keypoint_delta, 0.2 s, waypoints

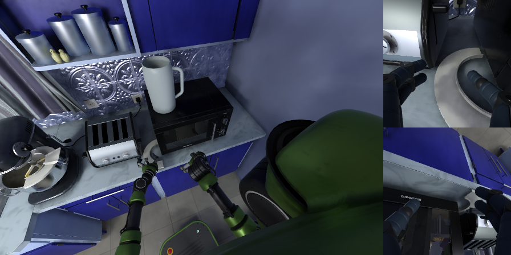R -16 757 372, -41 85 33, -62 1 -79, 85, tips 0 -52 145, 12 51 147, -12 51 147. L -291 828 440, -42 35 84, 91 9 41, 63, tips 0 41 146, 12 -40 147, -12 -39 147. Base. Head -30 50. Camera 1793, 0 77 64, 100 0 0

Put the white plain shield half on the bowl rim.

R500500500502500504497500497t500499500i500500500m500500500 L495523511503500503495500498t500500500i500500500m500500500 B500500500
